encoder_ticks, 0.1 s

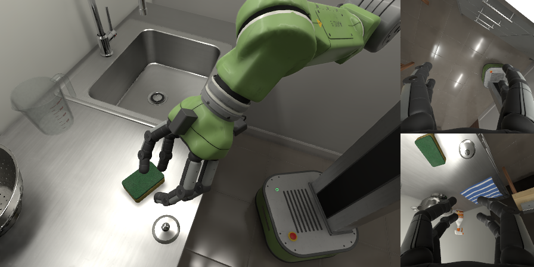R joints -30 55 21 32 151 86 72, 748 176 1173, 54 24 -80, -41 91 0, 37, tips 18 -27 146, 18 27 146, -18 27 146, -18 -27 146. L joints 34 73 -14 57 115 154 171, 593 545 1149, 0 0 -100, 0 -100 0, 126, tips 18 74 147, 18 -74 147, -18 -74 147, -18 74 147. Torso joints 828. Camera 733 340 1520, -13 -57 -81, -99 13 6
1702,2679,2285,2417,3770,3021,2864,37,18,-27,146,18,27,146,-18,27,146,-18,-27,146,2436,2874,1887,2693,3356,3798,3991,126,18,74,147,18,-74,147,-18,-74,147,-18,74,147,828

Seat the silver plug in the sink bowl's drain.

1700,2753,2208,2374,3805,2929,2892,38,18,-27,146,18,27,146,-18,27,146,-18,-27,146,2436,2874,1887,2695,3352,3803,3987,126,18,74,147,18,-74,147,-18,-74,147,-18,74,147,828
